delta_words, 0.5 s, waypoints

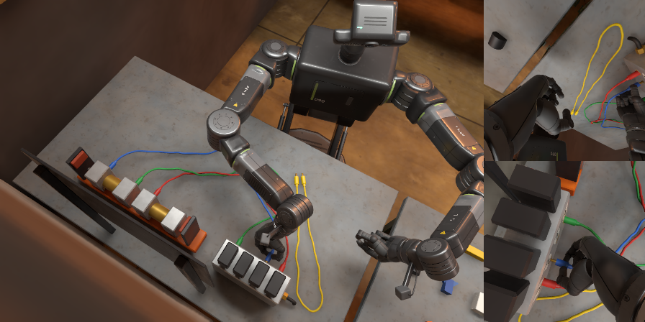R 109 1043 195, 20 78 -60, -69 55 48, 3, tips 18 34 106, 18 58 108, 6 45 62, -11 43 56, -22 42 50. L 332 942 233, -72 35 59, -34 -93 14, 14, tips 17 -26 107, 18 -68 108, 6 -43 74, -10 -41 66, -21 -39 60. Base. Camera 1943, 2 90 44, 100 -2 0

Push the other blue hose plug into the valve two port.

R left 4 near 6 ccw 1 close 3t502516491i503484488m500499501r501499500l500500500 L right 1 close 1t500499500m500499499r500500500l500500500 B500500500
